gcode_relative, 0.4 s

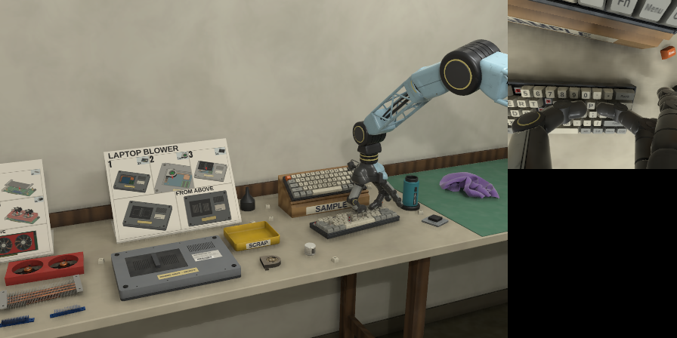R 737 -548 34, -2 -4 -100, -69 -72 5, 14, tips 0 -21 157, 30 114 166, 0 17 160, -30 114 166. Base. Camera 534 1180 744, 32 -90 -31, -94 -33 -2

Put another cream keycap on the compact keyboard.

G91 G1 X-1.7 Y-0.1 Z3.0 A-0.7 B0.7 C0.0 S20.6
M100 (thumb) 0.0 -2.8 0.8
